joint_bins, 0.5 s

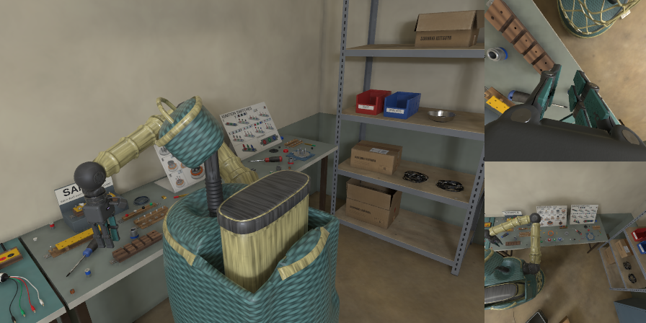R joints 122 12 90 121 121 81 72, 409 166 124, -1 -1 -100, -56 83 -1, 26. Torso joints 400. Base. Camera -514 489 735, 63 -67 -39, -75 -66 -6

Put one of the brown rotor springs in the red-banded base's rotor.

122 84 122 93 119 119 125 58 129 128 128 128
